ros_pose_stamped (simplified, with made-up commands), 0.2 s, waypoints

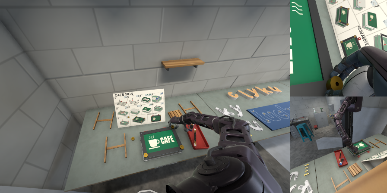R 406 -434 895, 0 0 -100, 87 49 0, 21, tips 13 22 105, 21 54 107, 5 56 106, -8 34 55, -18 33 50. Base. Head -28 42. Camera 125 -43 1606, 66 -34 -67, -47 -89 0
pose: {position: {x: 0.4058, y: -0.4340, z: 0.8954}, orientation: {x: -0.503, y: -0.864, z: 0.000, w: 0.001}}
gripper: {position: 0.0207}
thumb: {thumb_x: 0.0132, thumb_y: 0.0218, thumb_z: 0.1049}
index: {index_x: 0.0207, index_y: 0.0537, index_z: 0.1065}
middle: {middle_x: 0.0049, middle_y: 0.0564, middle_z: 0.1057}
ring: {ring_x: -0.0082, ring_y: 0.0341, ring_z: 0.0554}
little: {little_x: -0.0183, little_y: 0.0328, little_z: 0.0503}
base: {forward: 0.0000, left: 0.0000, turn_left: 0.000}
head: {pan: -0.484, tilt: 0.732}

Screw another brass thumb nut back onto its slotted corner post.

pose: {position: {x: 0.4058, y: -0.4340, z: 0.8954}, orientation: {x: -0.625, y: -0.781, z: 0.000, w: -0.001}}
gripper: {position: 0.0189}
thumb: {thumb_x: 0.0129, thumb_y: 0.0210, thumb_z: 0.1047}
index: {index_x: 0.0204, index_y: 0.0538, index_z: 0.1067}
middle: {middle_x: 0.0050, middle_y: 0.0571, middle_z: 0.1052}
ring: {ring_x: -0.0082, ring_y: 0.0341, ring_z: 0.0551}
little: {little_x: -0.0177, little_y: 0.0329, little_z: 0.0499}
base: {forward: 0.0003, left: 0.0004, turn_left: 0.000}
